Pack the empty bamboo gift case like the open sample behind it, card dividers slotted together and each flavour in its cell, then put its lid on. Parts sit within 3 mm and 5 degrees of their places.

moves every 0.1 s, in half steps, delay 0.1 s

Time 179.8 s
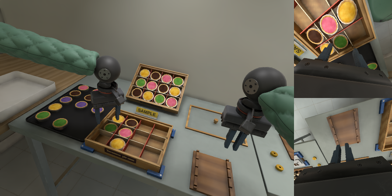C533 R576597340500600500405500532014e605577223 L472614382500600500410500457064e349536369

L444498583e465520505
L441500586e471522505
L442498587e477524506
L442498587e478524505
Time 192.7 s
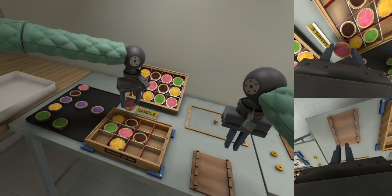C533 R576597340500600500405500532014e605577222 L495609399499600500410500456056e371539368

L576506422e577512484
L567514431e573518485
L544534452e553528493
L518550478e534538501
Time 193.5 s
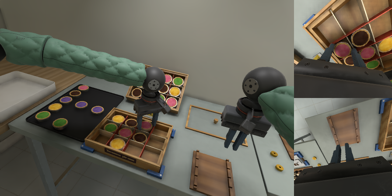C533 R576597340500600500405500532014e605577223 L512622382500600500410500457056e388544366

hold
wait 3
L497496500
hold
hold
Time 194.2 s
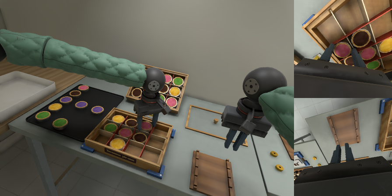C533 R576597340500600500405500532014e605577223 L512622382500600500410500457056e388544366

hold
L497496497500500500510
L497496497500500500504
hold
L497498500
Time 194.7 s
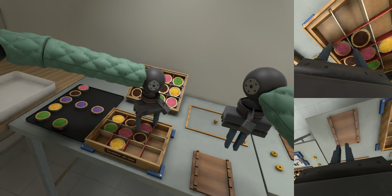C533 R576597340500600500405500532014e605577223 L512622382500600500410500457060e388544366

hold
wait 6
L499496496
hold
hold
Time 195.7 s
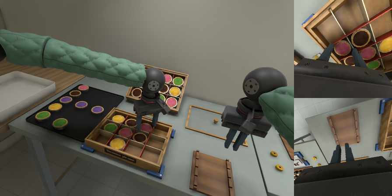C533 R576597340500600500405500532014e605577223 L512622382500600500410500457060e388544366

hold
L489472499
L472452500
L438456499e454478506
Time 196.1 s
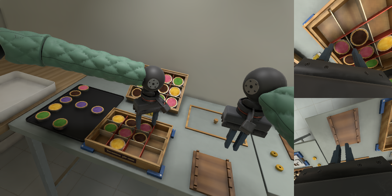C533 R576597340500600500405500532014e605577223 L511618382500600500410500457060e387543366

L409474498500500500504e428482512
L393488501e412490514
L390498501e410496513
L392500499e409496508
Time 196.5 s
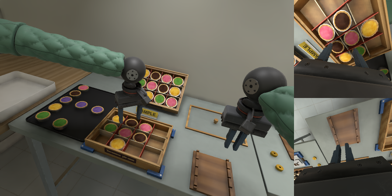C533 R575597340500600500405500532014e605577223 L492614383501600501410501457064e370537368

L391498498
L389498496
L389498499e409502498
L388498500e407498493
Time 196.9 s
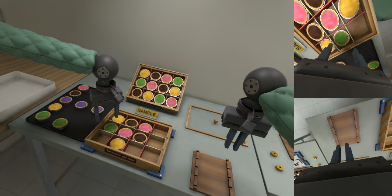C533 R576597340500600500405500532014e605577222 L469614382500600500410501457064e347535369

L390498501e410500490
L392500499e409506488
L393500498e411508484
L393502498498498501500e414510482
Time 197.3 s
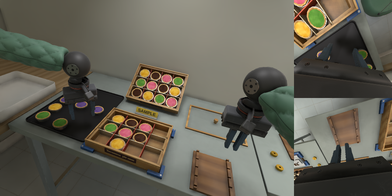C533 R576597340500600500405500532014e605577222 L445615383501600500410501457064e325534366

L400506500e418512481
L420518500e438516486
L442528498
L468528498
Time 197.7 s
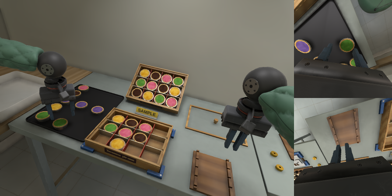C533 R576597340500600500405500532014e605577222 L426618383500600500410500456064e306536361

L486524498
L497512500
L499502498
hold
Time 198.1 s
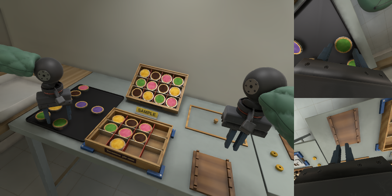C533 R576597340500600500405500532014e605577222 L424623383500600500410500456064e302539361

hold
L497502500502500499500
L498508501
L499510498
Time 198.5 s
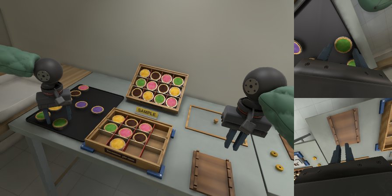C533 R576597340500600500405500532014e605577222 L423623383500600500410500456064e302539361

L499508498
L499504498
hold
L497498497500500500497
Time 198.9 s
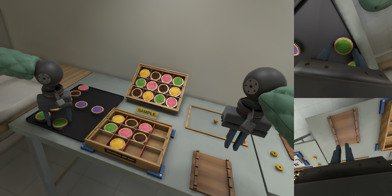C533 R576597340500600500405500532014e605577222 L424625383500600500410500456064e302540361

L497498497500500500496
hold
L499496498500500500497
hold
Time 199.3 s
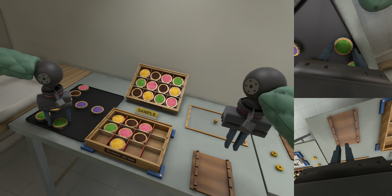C533 R576597340500600500405500532014e605577222 L423625383500600500410500456057e302540361

L499498498500500500497
L499498498
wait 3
L499474498
L502450496e509476495
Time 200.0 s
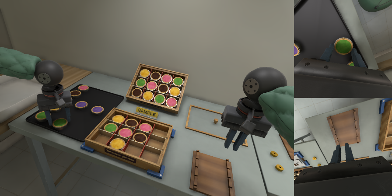C533 R576597340500600500405500532014e605577222 L424625383500600500410500456056e302540361

L517428492
L536424484
L564446474
L586474467e587484522
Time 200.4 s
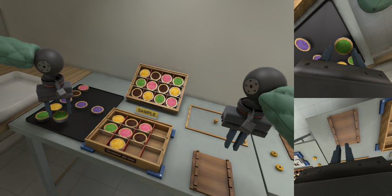C533 R576597340500600500405500532014e605577222 L427612382500600500410500456056e305534360

L594494463e598490524
L595494462e600494522
L594496461e600498520
L592496462e602498516
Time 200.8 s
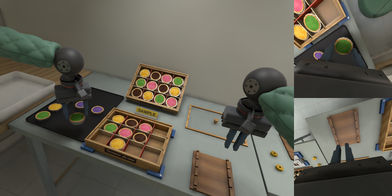C533 R576597340500600500405500532014e605577222 L447609375500600500410500456056e324530364

L595498462
L596498464
L595498462
L594496463e604506502
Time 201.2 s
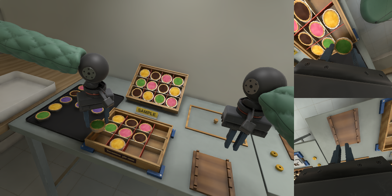C533 R576597340500600500405500532014e605577223 L468609367500600500410500456056e344529366

L594496463e604504496
L594498461e607508493
L587510464e600518494
L577522469e589526496
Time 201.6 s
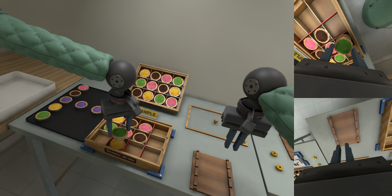C533 R576597340500600500405500532014e605577223 L489609359500600500410500456056e365529365

L545538482e560532501
L514546492e532534505
L499540498e518530506
L497528500e515526506
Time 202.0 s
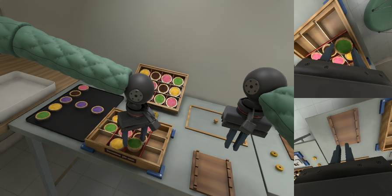C533 R576597340500600500405500532014e605577223 L500617355500600500410500456056e377533365

L497512497e512514503
L497502497
hold
hold
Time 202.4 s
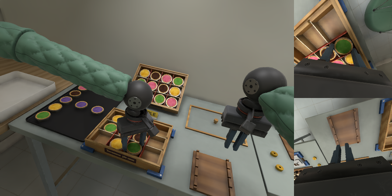C533 R576597340500600500405500532014e605577223 L500622355500600500410500456056e378535366

hold
hold
L499496498500500500504
hold
hold
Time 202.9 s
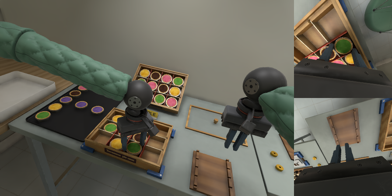C533 R576597340500600500405500532014e605577223 L500621355500600500410500456060e378535366

L497498497
hold
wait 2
L488472504
L472450513
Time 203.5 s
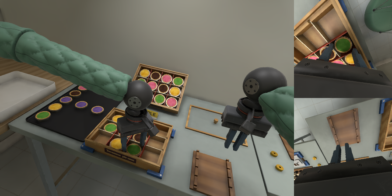C533 R576597340500600500405500532014e605577223 L500621355500600500410500456060e378535366

L441454532
L414478546500500500505e425498512
L400492554e415504512
L400496554e415508509
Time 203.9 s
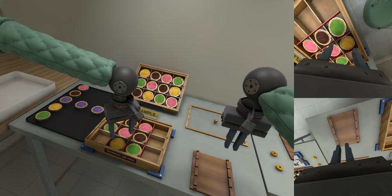C533 R576597340500600500405500532014e605577223 L486614363500600500410500456065e365532367

L403498552e415512506
L400498554e413512503
L400498554e416512501
L402498553e419514498
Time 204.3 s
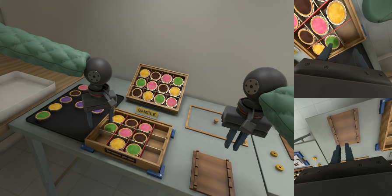C533 R576597340500600500405500532014e605577222 L465614375500600500410500456065e343532367

L399498556e418514494
L400498554e421516491
L402498553e426516490
L402498553e426516488
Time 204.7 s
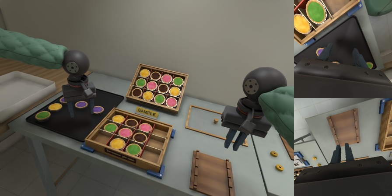C533 R576597340500600500405500532014e605577222 L444614387500600500410500456065e323534365

L399500556e426518485
L400500554e431518484
L402500553e435518483
L409504550e445520485
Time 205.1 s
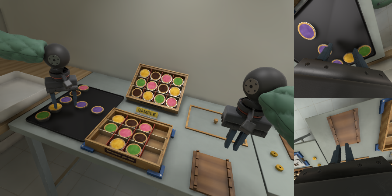C533 R576597340500600500405500532014e605577222 L422615399500600500410500456065e306537361

L424516540e458524490
L443526531
L468530518
L487526506
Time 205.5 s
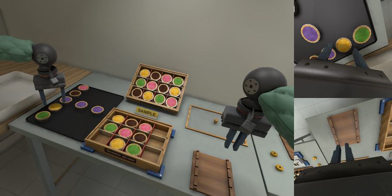C533 R576597340500600500405500532014e605577222 L408620408500600500410500456065e294541358

L496514498
hold
hold
hold
hold
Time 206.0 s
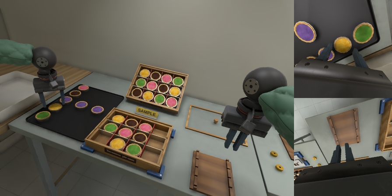C533 R576597340500600500405500532014e605577222 L407623408500600500410500456065e293543358

hold
L500502500
L501508502502500499500
L500510500
L499508498
L499504498
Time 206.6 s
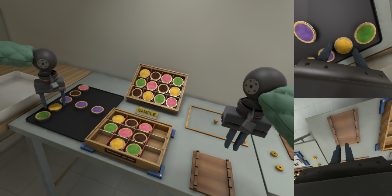C533 R576597340500600500405500532014e605577222 L408624408500600500410500456065e293544358

L499500498
hold
L499496498500500500497
hold
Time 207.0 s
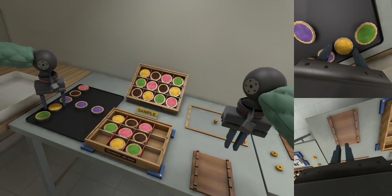C533 R576597340500600500405500532014e605577222 L408625408500600500410500456065e293545359

hold
L497498497500500500497
hold
L499498498500500500497
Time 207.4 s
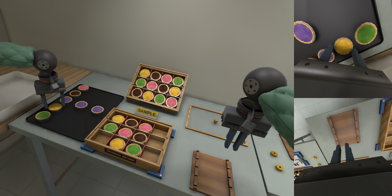C533 R576597340500600500405500532014e605577222 L408625408500600500410500456059e294544359

L499496498
hold
hold
hold
L499474498
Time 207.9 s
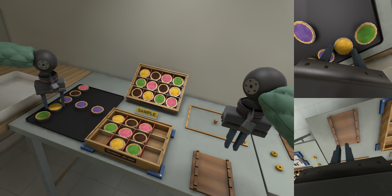C533 R576597340500600500405500532014e605577222 L408625408500600500410500456057e294544359

L502448496e512476498
L518426491e523464500
L539424482e538466506
L567446472e559474517
